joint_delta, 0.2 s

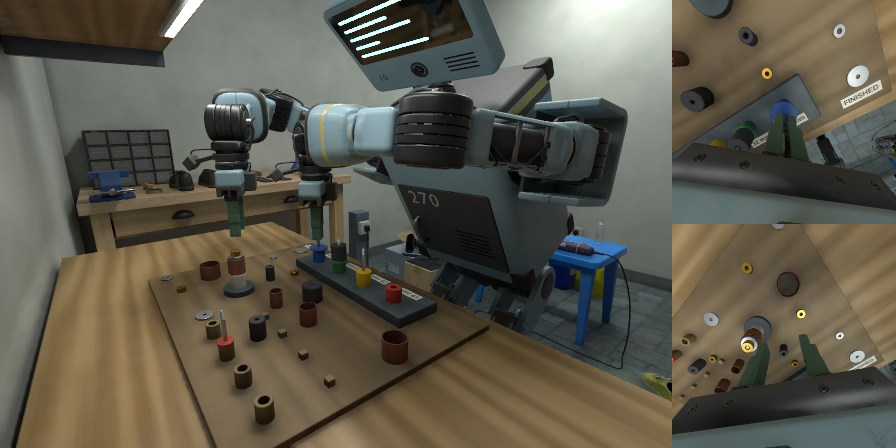R joints 145 28 -113 88 -69 81 82, 563 -155 127, 1 -1 -100, -47 -88 1, 42. L joints 129 -2 -91 93 98 -89 50, 401 -101 95, 0 0 -100, -71 -70 0, 5. Torso joints 350. Base. Camera 780 526 308, -55 -80 -25, -82 57 -3

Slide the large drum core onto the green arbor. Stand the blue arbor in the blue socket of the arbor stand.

L495500496502494504501495
